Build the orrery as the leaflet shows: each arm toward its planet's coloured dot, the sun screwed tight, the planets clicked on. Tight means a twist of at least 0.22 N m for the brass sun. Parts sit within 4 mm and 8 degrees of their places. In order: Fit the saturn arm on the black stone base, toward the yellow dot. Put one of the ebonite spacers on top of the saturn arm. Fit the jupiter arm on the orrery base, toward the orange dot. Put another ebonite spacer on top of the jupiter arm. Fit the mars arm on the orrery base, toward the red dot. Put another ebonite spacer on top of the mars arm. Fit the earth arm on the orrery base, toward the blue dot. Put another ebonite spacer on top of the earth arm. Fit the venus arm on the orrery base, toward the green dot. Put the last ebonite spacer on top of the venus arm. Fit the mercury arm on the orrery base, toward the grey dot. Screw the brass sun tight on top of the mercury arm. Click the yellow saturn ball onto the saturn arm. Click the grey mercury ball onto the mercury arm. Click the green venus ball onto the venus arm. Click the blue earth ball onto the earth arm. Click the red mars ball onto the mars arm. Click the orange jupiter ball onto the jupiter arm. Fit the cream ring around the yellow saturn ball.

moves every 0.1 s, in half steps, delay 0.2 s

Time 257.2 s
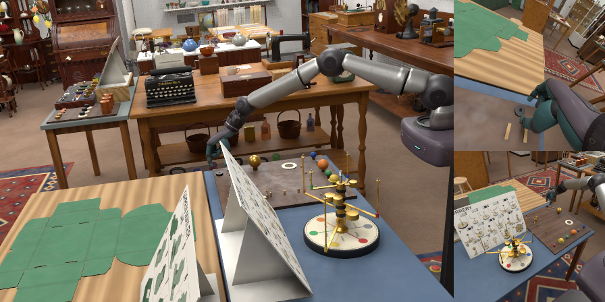C521 R478670656498597478400500510023t515520624i515573626m507543574r490540566l479539559e585583647

R501532492
R501544488498498500500
R501542490
R501530492
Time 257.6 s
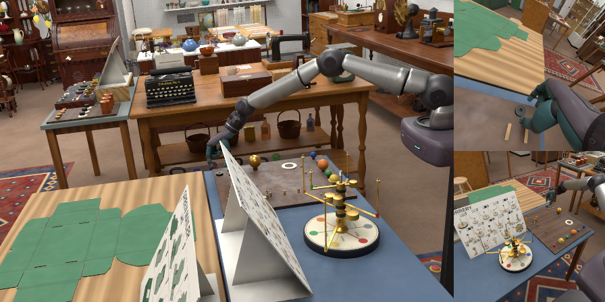C521 R478673656498598478400500510023t515520624i515573626m507543574r490540566l479539559e584585647

hold
hold
hold
hold
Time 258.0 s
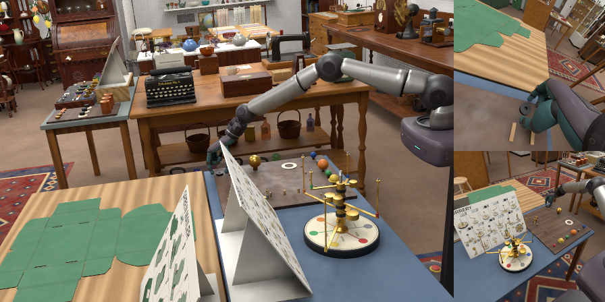C521 R478677655498597477400500509023t515520624i515573626m507543574r490540566l479539559e584588648

hold
hold
R504502498
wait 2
Rt501500500
hold
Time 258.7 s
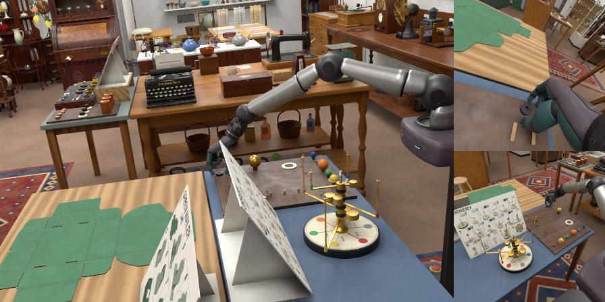C521 R479677654498597477400500509022t515521624i515573626m507543574r490540566l479539559e584588648

hold
Rt500505500i500493500
hold
Rt500505500i500493500
Rt500505500i500497499
Rt500504500
Rt500504500
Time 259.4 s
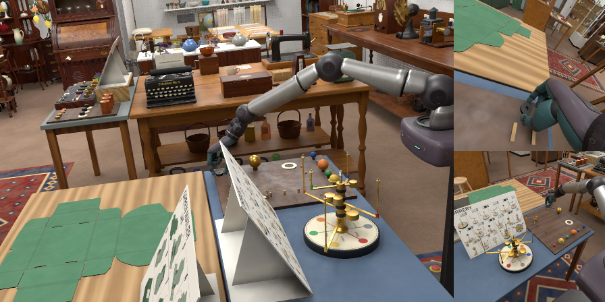C521 R478677654498597477400500509015t515526624i515569626m507543574r490540566l479539559e584588648

Rt500501500i500497500
Rt500505499i501493499m500500499r500500499l500500499
Rt500507498i501491498m500500497r500500497l500500497
Rt500508498i501491498
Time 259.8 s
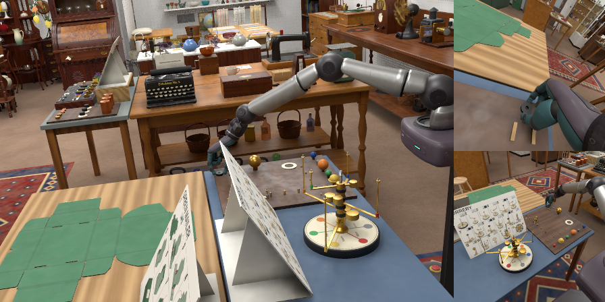C521 R479677654498597477400500509013t515528625i515567626m507543574r490540566l479539559e584588648

R502486496m500500497r500500497
R504458494m500500497r500500497l501501498
R510426477500494502500m500500497l501501498
R523402454500488502500t501506499i501495499m500500497r500500497l500501498
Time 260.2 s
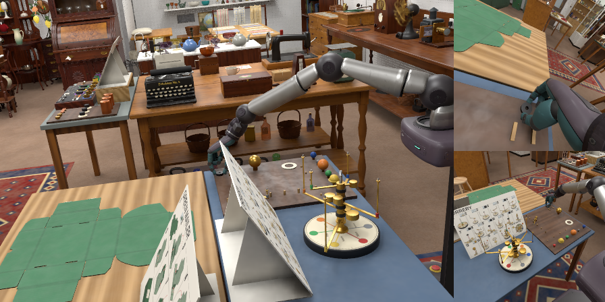C521 R479676654498597477400500509012t515528624i515566625m507544570r490540562l479539556e584586647

R537396427500480500500t500505499r500501498
R548400406500474500500
R555406392500470500500r500501500
R558412386500468500500t500506499
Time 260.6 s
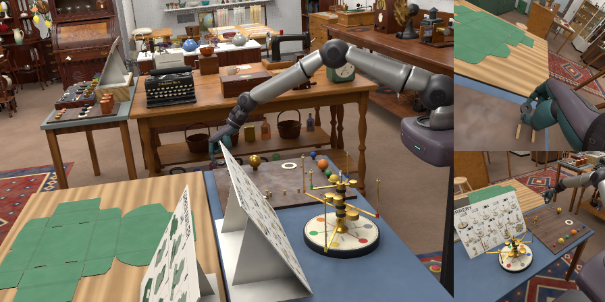C521 R484659643500597477400499499012t515528625i515566626m507544567r490541559l479540554e589572645

R560414384500468500500
R560416384500466498500t500507498i500493498
R562418381500466498500t501508498i501493498m500501499r500501499l500500499
R564420381500466498500t500509498i501492498m500501498l500501499
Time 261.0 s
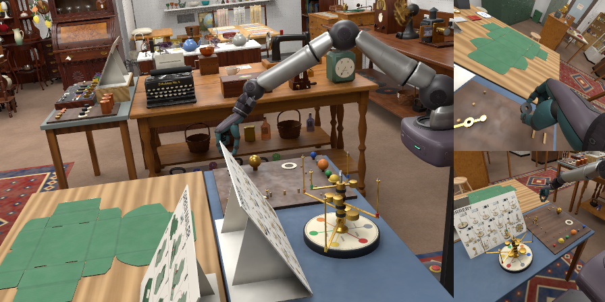C521 R493645625504597478402499481012t515528625i515566625m507544567r490541560l479540554e596558642

R566424381500466500500r500501498l500501498
R572428381500466500500
R576436380500466500500t500508498m500500499
R580442380498466498500
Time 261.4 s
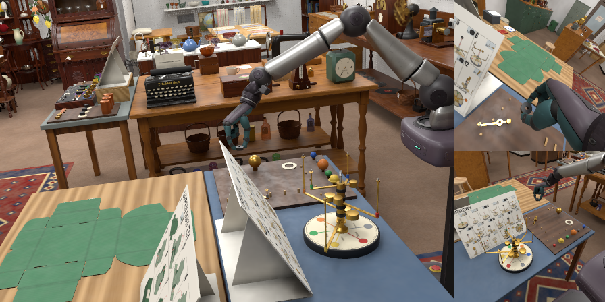C521 R503633607507598479407499464012t515528624i515566625m507545565r490542558l478541552e603548637

R584450380498466498500
R588458382498466498500
R594466381500466500500t500507499i501493499e542460465
R598472381500466500500t500506499i501494499
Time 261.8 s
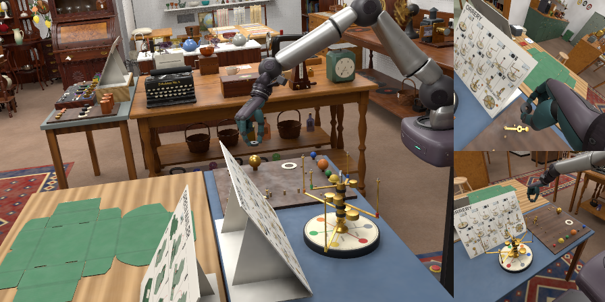C521 R516625588512597480415500448012t515528624i515566625m507545565r490542558l478541552e610540632

R602480383500466500500i501495499m500500501r500500501l501500501
R604486385500466500500t500505499m500500502l501499502
R606494386500466500500r500499502
R607498388500466500500m499499502
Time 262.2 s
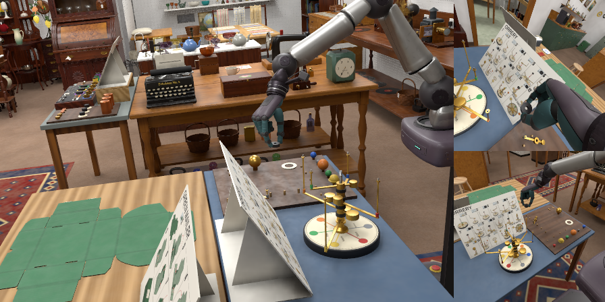C521 R530622572514597483424500435012t515528625i515566626m507544565r490542558l479541553e616535627

R609500388500466498500
R609500388500466498500
R609500390498468498500
R609500390498468500500
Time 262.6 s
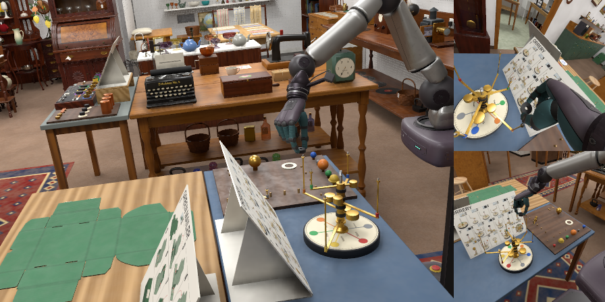C521 R547622554518597486438500422012t515528625i515566626m506543567r490541560l479540554e620532623

R596504403498472500500
R575512427500478500500
R549516455500486500500
hold
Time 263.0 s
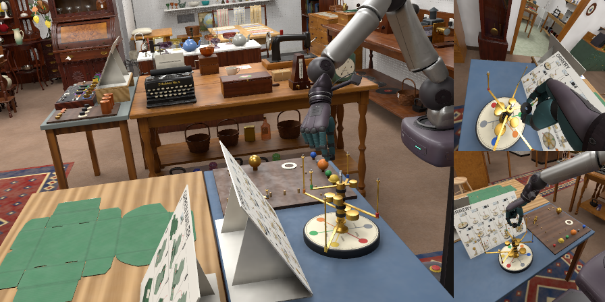C521 R563623537520597489452500413012t515528625i515566626m506543567r490541560l479540554e622531619

R511508491
hold
hold
R502500502
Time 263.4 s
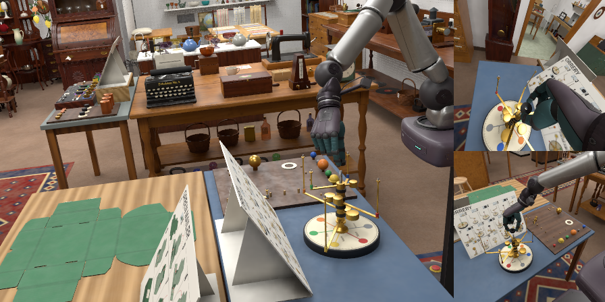C521 R565624535520597489453500412012t515528625i515566626m506543567r490541560l479540554e621531618

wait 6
R500500504
hold
hold
R502512504500500498500
R502522504500500494500
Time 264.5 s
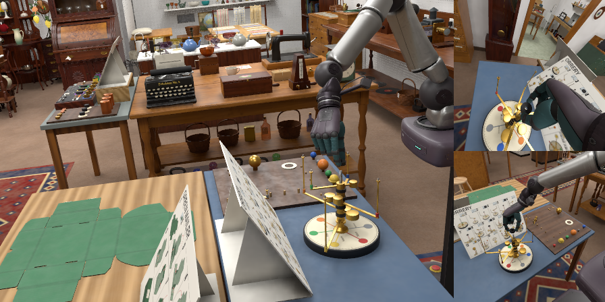C521 R565624535520597489453500412012t515528625i515566626m506543567r490541560l479540554e621531619

R502528504
R500526504
R502522504
R502522504
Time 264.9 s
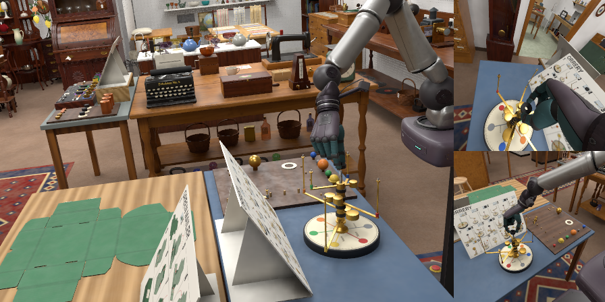C521 R565627536522597489453501412012t515528625i515566626m506543567r490541560l479540554e619532619

R502534502
R502544502
R502550502
R502546502
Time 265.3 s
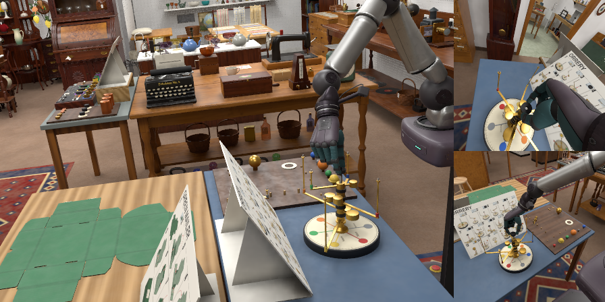C521 R565632536523597489453501412012t515528625i515566626m506543567r490541560l479540554e616534619

R502530502
R502518502
hold
Ri500495499
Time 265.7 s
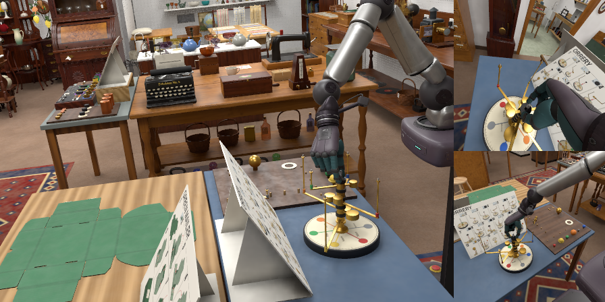C521 R565637536523597489453501412009t515530624i516565625m506543567r490541560l479540554e612536619

Rt500504499i501494499
Rt500505499i501493499
Rt500504499i501495499m500501499r500500499
Rt500501500i500498500m500500499r500500499
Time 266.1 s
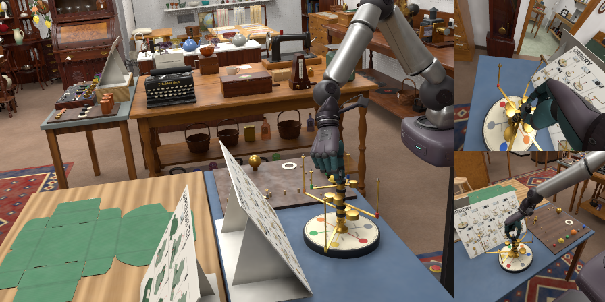C521 R565637536523597489453501412009t516530624i516564625m506543567r490541560l479540554e612536619

Rt500499500i500502500m500500501r500500501
Rt500497500i500504500m500499501r500500501
Rt500495500i500505499
R502502502500500500500t499491500i499507499m500500502r500500502l500500502
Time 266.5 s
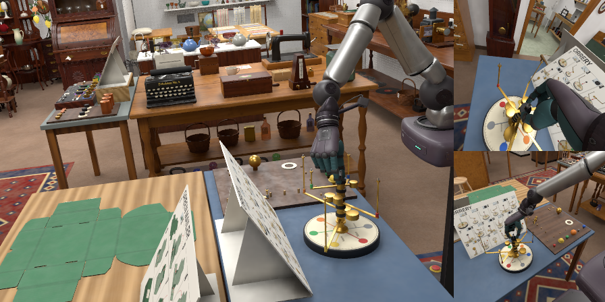C521 R565637536523597489453501412012t516528624i516567626m506543567r491541560l479540554e612536619

Rt499493500i499505500r499500503
Rt499496500m500500505
R502496502m500500505r500500502l500500502
R502472502m500500503r500500502
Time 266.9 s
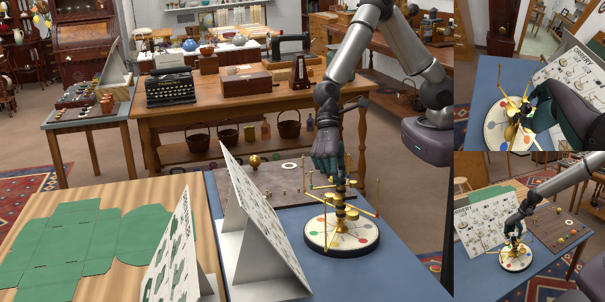C521 R565638536523597490453501412023t515521624i515573625m506543570r490541563l479540556e612536619

R498442506m500501502r500500502l500500502
R486414523500504502500
R467404546500508502500r500499501
R443426576502514502500r500499501l500499501
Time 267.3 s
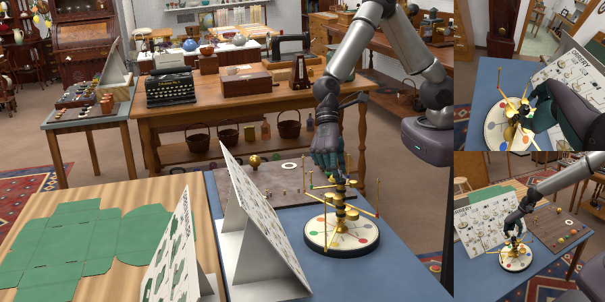C521 R564631536522597489453501412023t515520624i515574625m506543574r490541565l478540558e616534619

R425458599502518504500
R412492612502522504500r500500501
R408514619502522504500
R408530619502524504500l501500500
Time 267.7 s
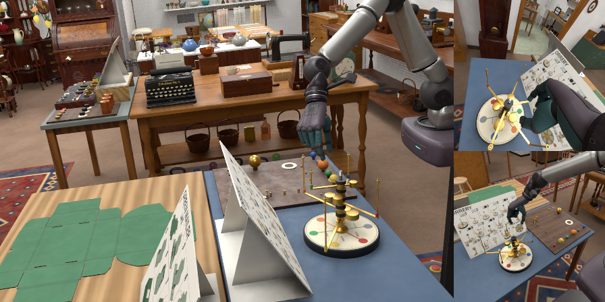C521 R554622549520597489446501416023t515521624i515574625m506544574r490540566l478539559e621531623

R410540618502522506500
R412552616502522506500
R414562612502522506500
R417574608504522504500
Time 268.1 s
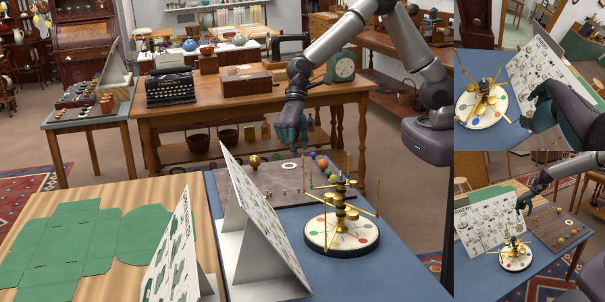C521 R537628569516598487435501424023t515521624i515574625m506544574r490540566l479539559e616535629

R421584604504520504500
R425592597504518504500
R428600593502518504500
R430606589502518504500
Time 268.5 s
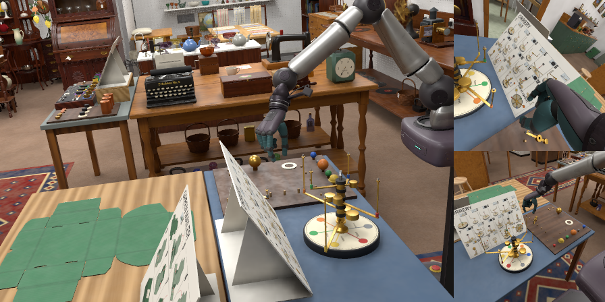C521 R526639583513598487428501431023t515521624i515574625m506544574r490540566l479539559e608542635

R432610587502518504500
R434610585502516504500
R439608580504516504500
R450594566502512504500
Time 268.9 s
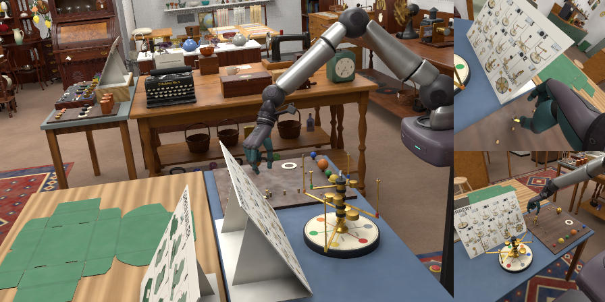C521 R514655597511599487422501438023t515521624i515574625m506544574r490540566l479539559e598554641

R467576546502510504500
R482548527
R493526513
hold
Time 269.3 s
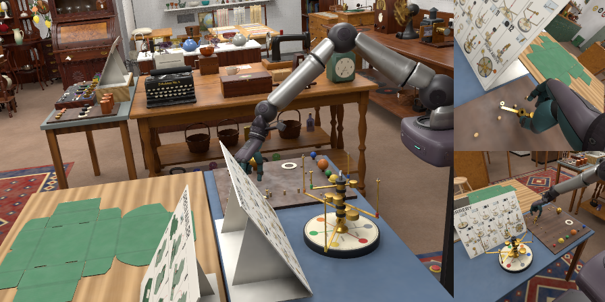C521 R507668606509599488418500443023t515521624i515574625m506544574r490540566l479539559e592565645

hold
hold
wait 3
R502500498
hold
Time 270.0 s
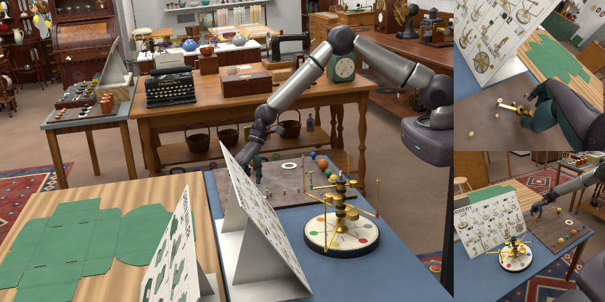C521 R507670606508599488418500443023t515521624i515574625m506544574r490540566l479539559e592565645

hold
R504516498
R504532496
R506544496
R506544496
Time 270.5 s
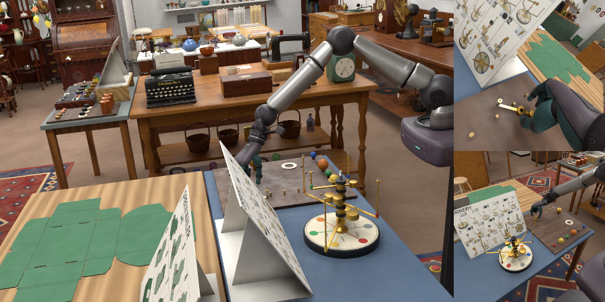C521 R507671606508599488418500443023t515521624i515574625m506544574r490540566l479539559e592566645

R504532496
hold
hold
R502502500
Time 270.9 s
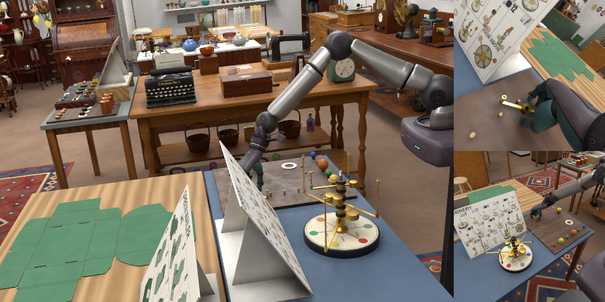C521 R507677605508599488418500443023t515521624i515574625m506544574r490540566l479539559e590570646

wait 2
Rt500505500i500495500
hold
Rt500505500i500495500
Rt500504500i500494500
Rt500504500
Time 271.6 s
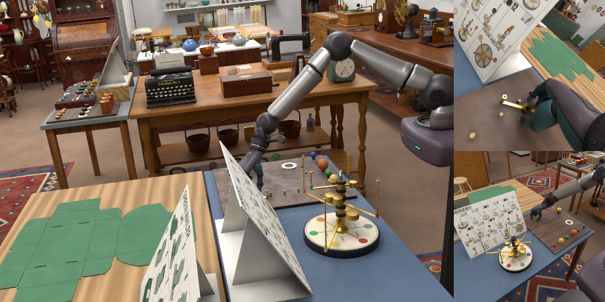C521 R507677605508599488418500443017t515525624i515570626m506544574r490540566l479539559e590570646

Rt500504500i500494500
Rt500504500i500494500
Rt500504500i500494500
Rt500501499i500497499
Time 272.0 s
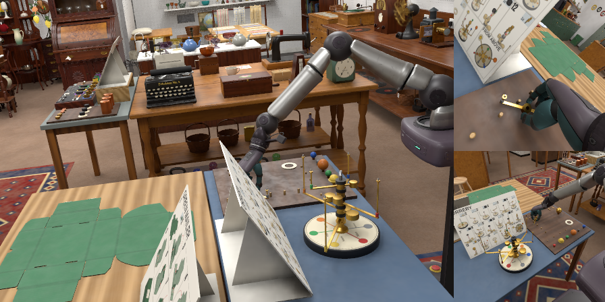C521 R507677605508599488418500443010t515529624i515564626m506544574r490540566l479539559e590570646

Rt500505499i501494498m500500499r500500499
Rt501510497i502490496m500500497r500500497l500500497
Rt501512497i502489497
R504486500m500500497r500500497l501500497
